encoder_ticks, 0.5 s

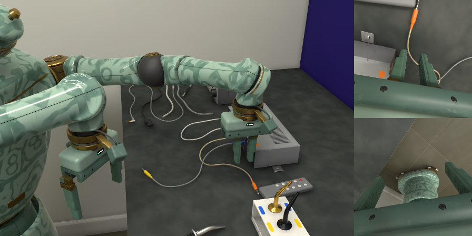R joints 137 20 -96 92 -104 111 -145, 554 -59 103, 0 0 -100, 0 -100 0, 110. L joints 121 17 -87 33 133 -123 8, 741 259 53, -1 1 -100, -77 -63 0, 22. Torso joints 99. Camera 975 -460 574, -44 76 -48, 87 49 -3
3605,2278,951,3098,870,3314,399,110,3420,2246,1054,2424,3557,643,2140,22,99

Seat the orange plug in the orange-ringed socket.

3696,2283,983,3107,886,3378,385,110,3515,2298,1041,2530,3641,571,2244,22,58
